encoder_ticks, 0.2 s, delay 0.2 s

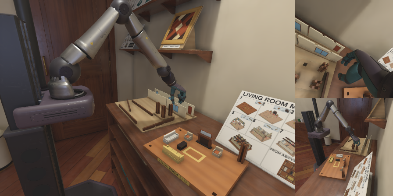R joints -1 45 -4 93 -22 5 30, 657 -22 146, 0 0 -100, 99 -16 0, 32, tips 15 23 124, 23 70 126, 6 70 126, -10 40 66, -21 39 59. Torso joints 695. Base. Camera 71 -690 460, 46 83 -32, 88 -48 2
2041,2564,2002,3109,1792,2103,2384,32,15,23,124,23,70,126,6,70,126,-10,40,66,-21,39,59,695,0,0,2048

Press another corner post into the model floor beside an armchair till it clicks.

2033,2579,2058,3104,1769,2091,2342,33,15,23,124,23,70,126,6,70,126,-10,40,66,-21,39,59,695,0,0,2048
